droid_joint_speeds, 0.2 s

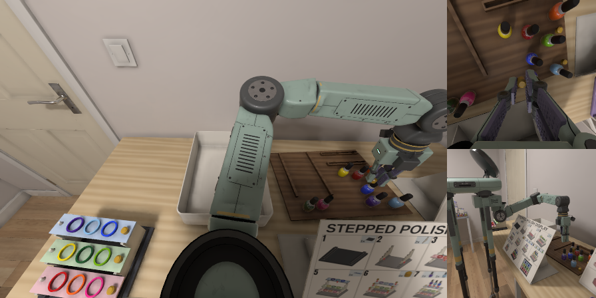R joints 5 111 88 95 70 79 -89, 521 -474 935, -3 -20 -98, -20 -96 20, 14. Torso joints 618. Base. Camera 236 4 1348, 69 3 -73, 5 -100 0

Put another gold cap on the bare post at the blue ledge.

[-0.62, -0.25, -0.42, 0.67, 0.11, 0.30, 0.30, 1.00, 0.007, 0.000, 0.000, 0.00]
